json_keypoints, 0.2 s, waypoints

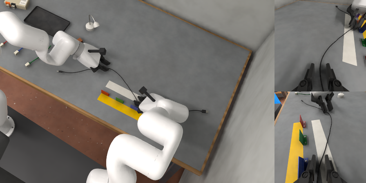R 496 -177 849, 11 74 -66, 99 -15 0, 22. L 568 77 848, 29 -72 -63, -92 -38 0, 28. Camera -63 -373 2161, 41 16 -90, 51 -85 8
{"right": {"points": [481.8, -265.9, 928.0, 474.7, -173.7, 848.7, 516.4, -180.2, 848.7]}, "left": {"points": [532.9, 163.5, 923.5, 545.9, 68.3, 847.7, 590.5, 86.7, 847.6]}}

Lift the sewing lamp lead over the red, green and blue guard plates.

{"right": {"points": [481.2, -266.0, 925.6, 474.1, -173.9, 846.3, 515.8, -180.3, 846.2]}, "left": {"points": [532.9, 163.4, 921.6, 545.9, 68.3, 845.7, 590.5, 86.7, 845.6]}}
